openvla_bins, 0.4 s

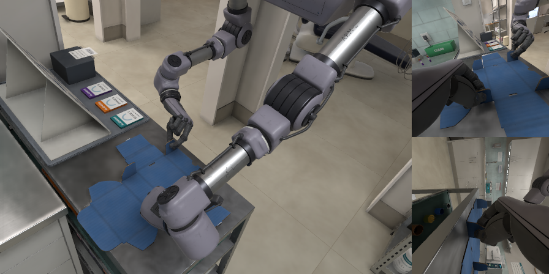R -103 23 932, -36 92 -16, 87 27 -41, 0, tips 15 40 123, 21 52 125, 5 52 124, -12 42 57, -27 39 52. L -95 173 761, -2 36 93, 77 60 -22, 0, tips 14 -40 124, 21 -51 125, 5 -52 126, -12 -41 57, -27 -39 52. Base. Camera 697, 15 -72 -68

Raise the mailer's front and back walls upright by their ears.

128 128 128 128 128 128 0 128 128 128 128 128 128 128 128 128 128 129 127 128 129 127 128 128 128 128 128 128 0 128 128 128 128 128 128 128 128 128 128 128 128 128 128 128 126 158 120
